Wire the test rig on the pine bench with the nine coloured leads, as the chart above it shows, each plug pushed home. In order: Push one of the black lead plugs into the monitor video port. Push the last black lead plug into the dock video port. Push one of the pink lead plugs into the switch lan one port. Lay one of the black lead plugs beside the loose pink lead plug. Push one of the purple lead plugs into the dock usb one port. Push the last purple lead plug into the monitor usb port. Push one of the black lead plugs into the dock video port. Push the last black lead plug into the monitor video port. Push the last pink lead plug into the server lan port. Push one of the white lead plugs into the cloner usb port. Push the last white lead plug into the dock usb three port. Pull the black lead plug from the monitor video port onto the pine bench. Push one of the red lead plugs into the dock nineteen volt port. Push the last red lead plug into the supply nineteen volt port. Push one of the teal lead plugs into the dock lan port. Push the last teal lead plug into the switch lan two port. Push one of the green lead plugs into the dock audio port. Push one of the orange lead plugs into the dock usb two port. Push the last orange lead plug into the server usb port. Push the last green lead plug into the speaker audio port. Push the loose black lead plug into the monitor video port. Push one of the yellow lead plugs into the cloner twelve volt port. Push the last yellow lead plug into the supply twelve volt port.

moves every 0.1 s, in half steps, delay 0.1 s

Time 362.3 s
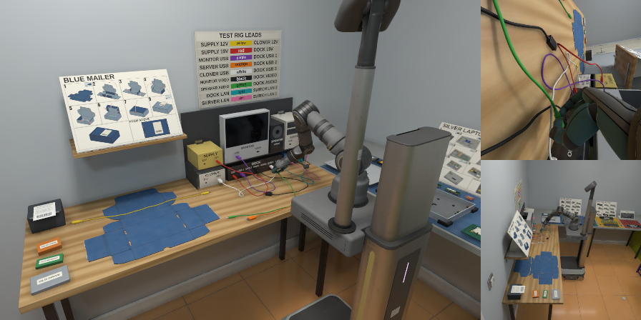C523 R544681622474582551411500455001t515529590i515547592m506537553e566587557

R462518551502488500500t503518489i504484488
R473510543502494502500t503520487i504482486
R480506536i504482485
R483504531
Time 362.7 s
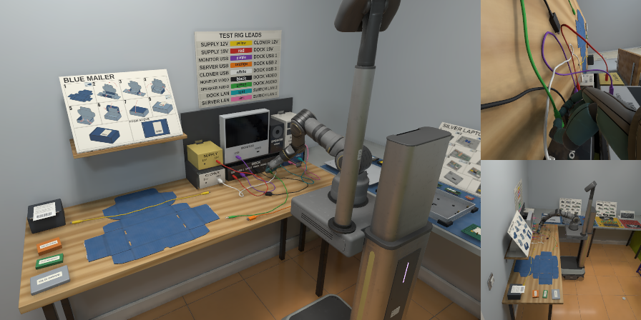C523 R537684630471582549414500450000t515529590i516547592m506537553e566595562

R490504522t502517490i503484489
R494500513500500500500t501513493i502488492m500501499
Rt501509495i502491494
R500498502
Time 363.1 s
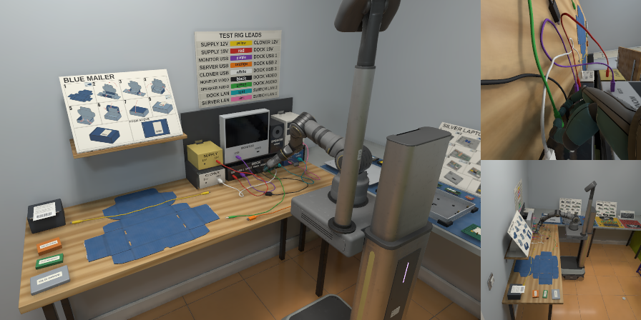C523 R536684633471582549414500450000t515530590i518547592m506538552e567598563

hold
hold
hold
hold
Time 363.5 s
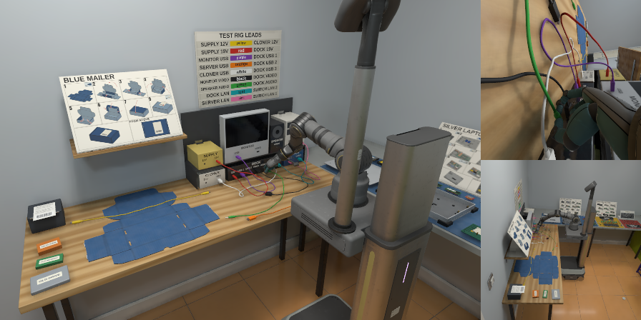C523 R536684633471582549414500450000t514530589i522546591m506538552e567598563

hold
R500500500500504500500
R500498500502506502500t504508497i496492494m500500501
R500498500502512502500
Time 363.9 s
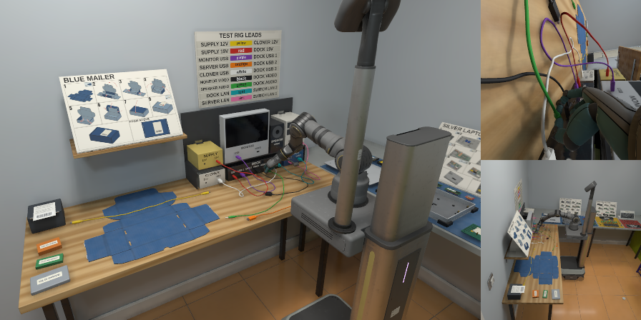C523 R536685633472582550413500451000t514531589i521546591m506538552e567597563

R502498500502514502500
R502500498502520502500e485486482
R502498498504526501500
R502498500505528503500
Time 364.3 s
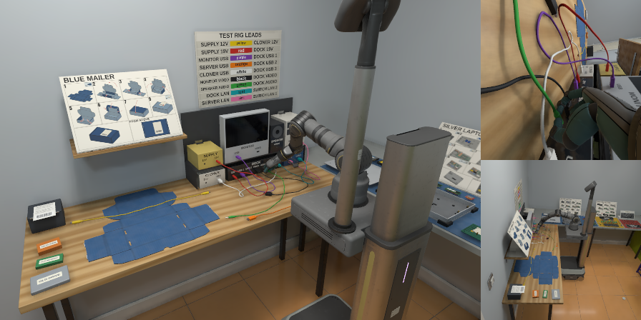C523 R536684633477581554408500461000t515530590i520546591m506538553e565595560

R500498502504526501500
R499498506502518502500
R494498509502512502500
R495500509502508502500
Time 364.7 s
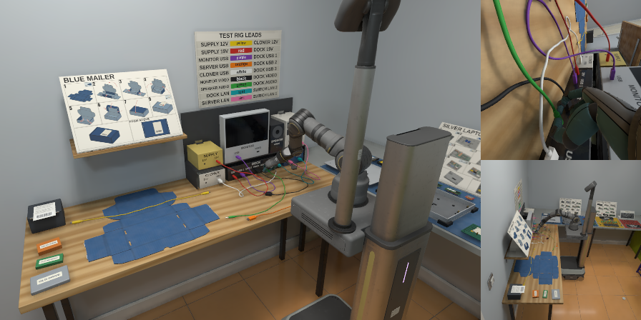C523 R536684634483579559404499473000t515530590i520546591m506538553e563593558

hold
Rt504509496i497491494
hold
hold
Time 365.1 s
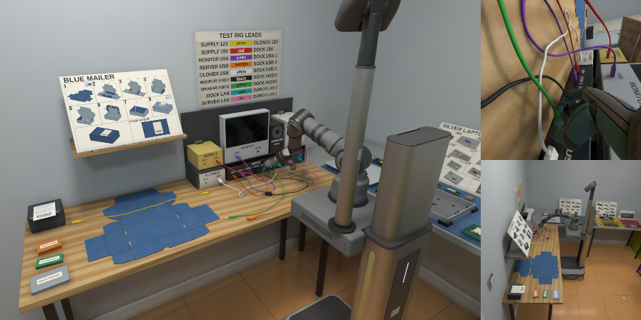C523 R536684635484579560403499475000t516530590i520546591m506538553e563593558

hold
hold
hold
R497498507
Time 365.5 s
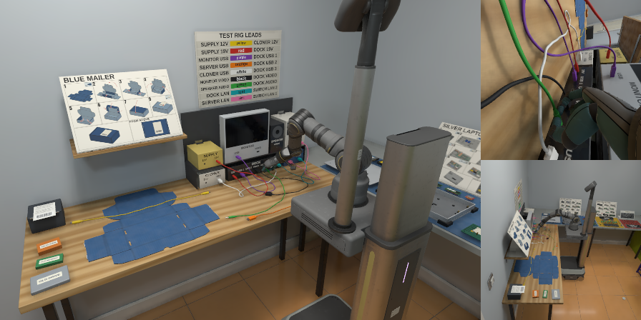C523 R536684635484579560403499475000t517529590i520546591m506538553e563593558

R494496513
R493496516
R493498516502500502500
R492500514
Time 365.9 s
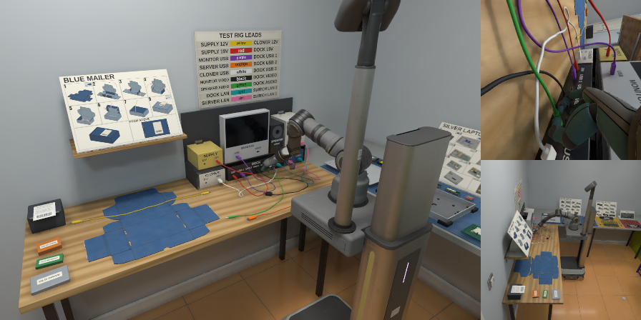C523 R534684637484579560403499475000t517529590i519546591m506538553e563594559

R492500514
Rt502511495i499490494
Rt501513493i499488492
Rt501515491i501487491
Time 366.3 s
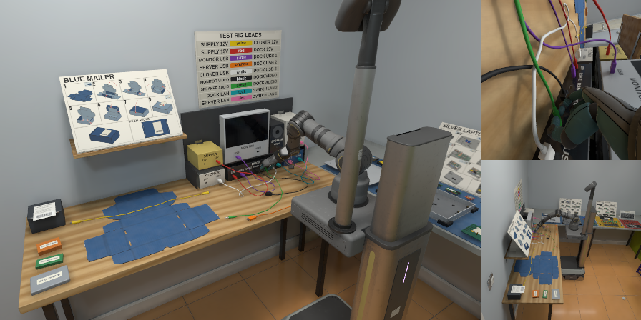C523 R533684639484578560403499475000t520529591i516546590m506538553e564595560

Rt500514492i503490494
Rt499509495i501494497m500500499
Rt498509495
hold
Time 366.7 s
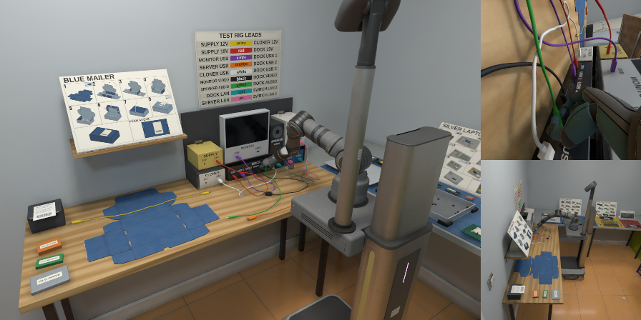C523 R533684639484578560403499475000t520530590i516546591m506538552e564595560

hold
R500498502
hold
R498498502
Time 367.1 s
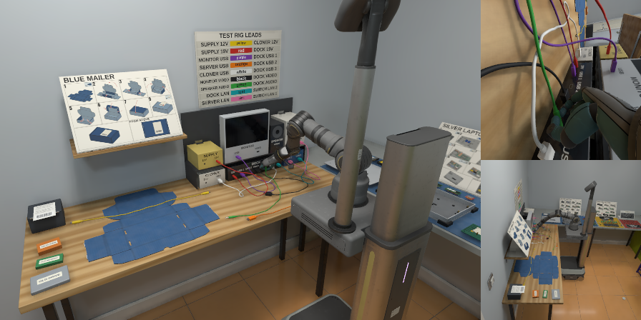C523 R533684639484578560403499475000t520530590i516546591m506538552e564595560

R498500502500498500500
R498500502500496500500t498510494i502492495m500500501
R501498504500492500500t498512493i502490494
R501496506500490500500t498514491i502488492
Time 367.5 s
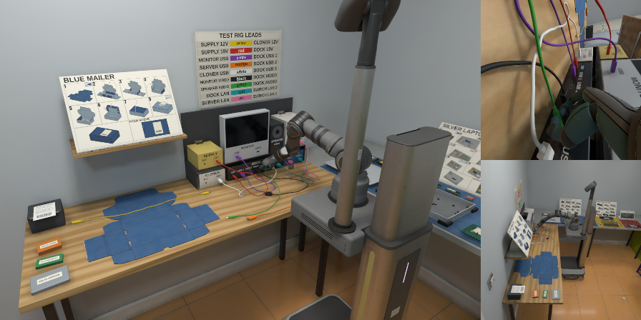C523 R533684639482578560404499473000t520530590i518546591m506538552e564596560

R500494510500486500500t498516490i501486490
R498494511500486500500t499518489i503484489
R496496511500486500500t499519487i504483487
R496496511500486500500
